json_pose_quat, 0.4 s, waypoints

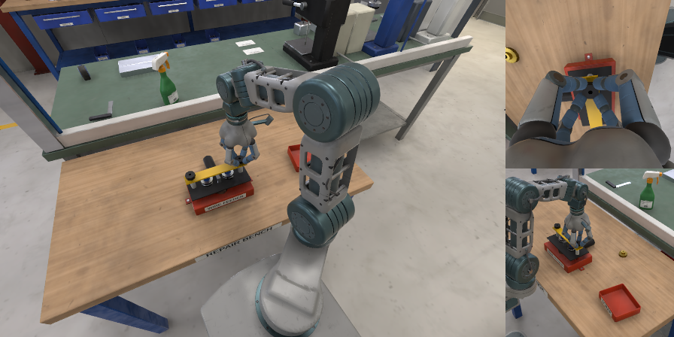R 477 -85 137, 0 0 -100, -54 84 0, 22, tips 0 -19 155, 21 0 154, 0 22 154, -21 0 154. Base. Camera 8 125 689, 56 -31 -76, -48 -88 0
{"arm": {"position": [0.477, -0.085, 0.137], "rotation": [0.000, 0.279, -0.960, 0.002], "gripper": 0.022, "thumb": [0.000, -0.019, 0.155], "index": [0.021, 0.000, 0.154], "middle": [0.000, 0.022, 0.154], "ring": [-0.021, 0.000, 0.154]}, "base": [0.000, 0.000, 0.000]}

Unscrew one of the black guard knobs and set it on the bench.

{"arm": {"position": [0.477, -0.083, 0.141], "rotation": [-0.002, 0.633, -0.774, -0.001], "gripper": 0.008, "thumb": [0.000, 0.007, 0.138], "index": [-0.012, -0.001, 0.131], "middle": [0.000, -0.014, 0.129], "ring": [0.013, -0.001, 0.130]}}
